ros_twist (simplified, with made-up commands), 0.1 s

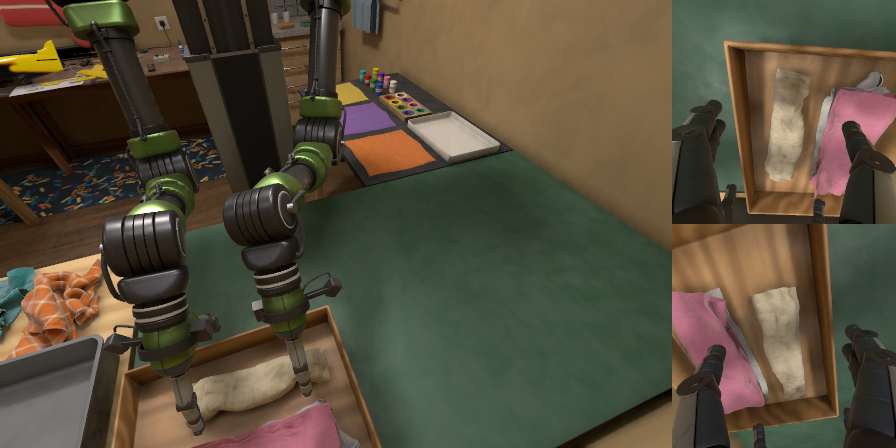R 617 -181 110, 0 0 -100, -99 14 0, 126, tips 0 -75 145, 12 73 146, -12 73 146. L 620 -33 110, 0 0 -100, 100 -2 0, 126, tips 0 75 145, 12 -74 146, -12 -73 147. Base. Camera 861 -24 600, -69 20 -70, 32 95 -4

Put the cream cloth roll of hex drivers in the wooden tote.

right_twist: {linear: {x: -0.043, y: -0.013, z: 0.039}, angular: {x: 0.00, y: 0.00, z: -0.13}}
right_gripper: {position: 0.126}
right_thumb: {thumb_x: 0.000, thumb_y: 0.000, thumb_z: 0.000}
right_index: {index_x: 0.000, index_y: 0.000, index_z: 0.000}
right_middle: {middle_x: 0.000, middle_y: 0.000, middle_z: 0.000}
left_twist: {linear: {x: -0.042, y: 0.061, z: 0.041}, angular: {x: 0.00, y: 0.00, z: 0.05}}
left_gripper: {position: 0.126}
left_thumb: {thumb_x: 0.000, thumb_y: 0.000, thumb_z: 0.000}
left_index: {index_x: 0.000, index_y: 0.000, index_z: 0.000}
left_middle: {middle_x: 0.000, middle_y: 0.000, middle_z: 0.000}
cmd_vel: {linear: {x: 0.000, y: 0.000}, angular: {z: 0.00}}
